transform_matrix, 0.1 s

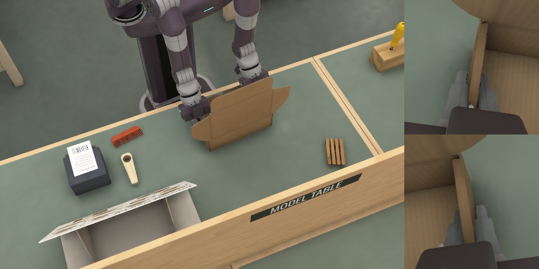R 477 -129 29, 58 -2 -82, -5 -100 -1, 13. L 485 102 42, 60 3 -80, -5 -100 -7, 14. Base. Camera 1253 -465 1380, -49 21 -85, 46 89 -4
right matrix: 0.815 -0.051 0.578 0.477 -0.046 -0.999 -0.023 -0.129 0.578 -0.008 -0.816 0.029; gripper: 0.013
left matrix: 0.796 -0.050 0.603 0.485 -0.082 -0.996 0.025 0.102 0.599 -0.069 -0.797 0.042; gripper: 0.014
base: 0.000 0.000 0.000

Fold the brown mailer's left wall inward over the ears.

right matrix: 0.801 -0.061 0.596 0.477 -0.051 -0.998 -0.034 -0.130 0.597 -0.003 -0.802 0.023; gripper: 0.000
left matrix: 0.796 -0.041 0.603 0.486 -0.090 -0.995 0.051 0.105 0.598 -0.095 -0.796 0.038; gripper: 0.010
